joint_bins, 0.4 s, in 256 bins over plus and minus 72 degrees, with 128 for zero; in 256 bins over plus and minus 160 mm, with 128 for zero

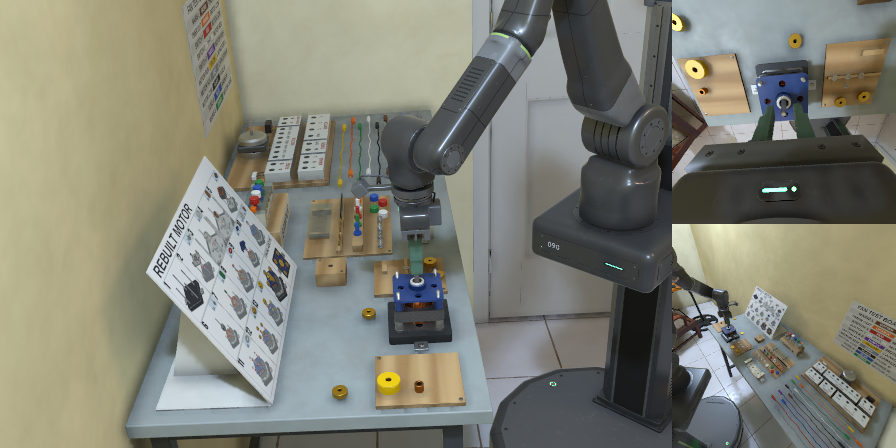R joints 9 37 92 0 50 38, 513 -135 133, 0 0 -100, -72 -69 0, 27. Torso joints 492. Base. Camera 1355 616 826, -58 -66 -47, -71 70 -9

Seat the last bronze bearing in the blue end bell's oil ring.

120 131 117 128 136 136 53 128 128 128 128
